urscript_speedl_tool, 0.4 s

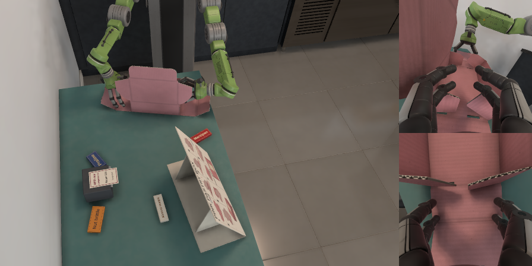R -326 1404 1271, 33 94 -3, -9 0 -100, 107, tips 18 -62 147, 18 61 147, -18 62 147, -18 -61 147. L -54 1326 1248, -99 15 9, 6 -20 98, 34, tips 18 25 146, 18 -25 147, -18 -27 147, -18 25 147. Base. Camera 1428, 3 80 60, 100 -4 0

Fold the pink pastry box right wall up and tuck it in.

speedl(in_tool([0.000, 0.000, 0.000, 0.00, 0.00, 0.00]), a=5) # right
rq_move(38) # right
set_thumb([0.000, 0.000, 0.000]) # right
set_index([0.000, 0.000, 0.000]) # right
set_middle([0.000, 0.000, 0.000]) # right
set_ring([0.000, 0.000, 0.000]) # right
speedl(in_tool([0.001, -0.004, 0.018, 0.38, 0.07, 0.04]), a=5) # left
rq_move(207) # left
set_thumb([0.000, -0.010, 0.000]) # left
set_index([0.000, 0.017, 0.000]) # left
set_middle([0.000, 0.022, -0.002]) # left
set_ring([0.000, -0.013, 0.000]) # left
set_base([0.000, 0.000, 0.000])
